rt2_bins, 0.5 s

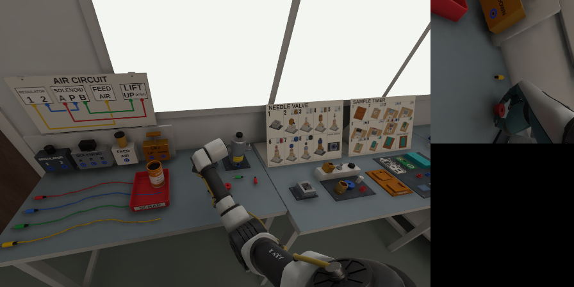R 611 -397 20, 3 -42 -91, 100 6 0, 12, tips 15 28 124, 16 67 125, 6 44 73, -10 40 65, -22 39 59. Base. Head -33 35. Camera 96 -52 624, 65 -44 -62, -54 -84 3

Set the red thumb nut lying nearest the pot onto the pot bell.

0 128 127 146 128 128 128 255 128 132 126 129 124 126 128 128 124 128 128 125 129 129 126 128 128 128 128 128
